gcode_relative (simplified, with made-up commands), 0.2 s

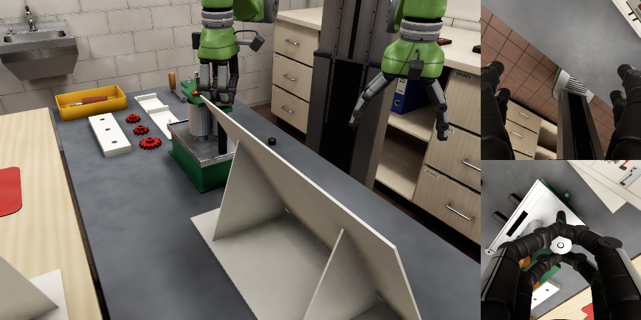R 579 12 1058, -1 0 -100, 92 40 -1, 0, tips 19 -5 145, 18 3 144, -18 4 145, -18 -3 144. L 456 337 1059, 0 0 -100, 32 -95 0, 126, tips 18 74 147, 18 -74 147, -18 -74 147, -18 74 147. Base. Camera 1094 508 1345, -65 -56 -52, -65 76 -1

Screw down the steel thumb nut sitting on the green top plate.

T1 G91 G1 X0.1 Y0.4 Z0.0 A-0.2 B-0.2 C-22.4 S0.4
